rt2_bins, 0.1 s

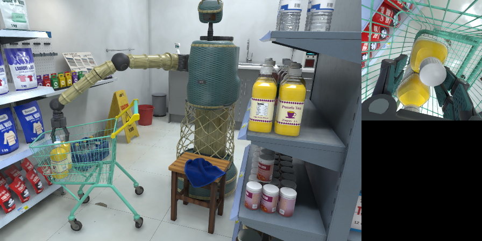R 805 -752 566, 6 4 -100, -56 83 0, 66. Base. Camera 1953 557 1195, -89 -36 -29, -38 92 2

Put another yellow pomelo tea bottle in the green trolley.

0 128 128 128 128 128 128 105 128 128 128
